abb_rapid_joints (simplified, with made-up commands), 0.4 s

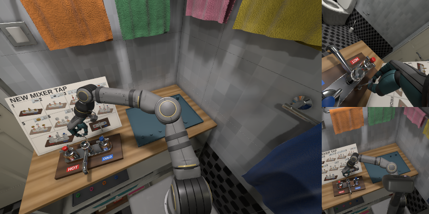R joints -161 -60 -97 76 -38 64 -36, 474 291 125, -3 -6 -100, 5 100 -6, 2, tips 13 30 104, 13 51 105, 6 38 52. Torso joints 466. Base. Camera 14 122 622, 65 -32 -69, -45 -90 0
MoveAbsJ [-160.9,-59.6,-97.4,75.8,-38.3,63.7,-36.0], v10, fine, tool0;
g_MoveTo 2.0;
Set_thumb [13.0,29.8,103.8];
Set_index [13.3,51.0,104.6];
Set_middle [5.8,37.8,52.5];
Set_torso [466.0];
Set_base [0.0,0.0,0.0];

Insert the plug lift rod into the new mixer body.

MoveAbsJ [-160.8,-59.8,-97.6,76.1,-38.5,63.4,-36.0], v10, fine, tool0;
g_MoveTo 0.0;
Set_thumb [12.0,29.9,103.8];
Set_index [13.3,50.1,104.6];
Set_middle [5.8,37.8,52.4];
Set_base [0.0,0.1,0.0];
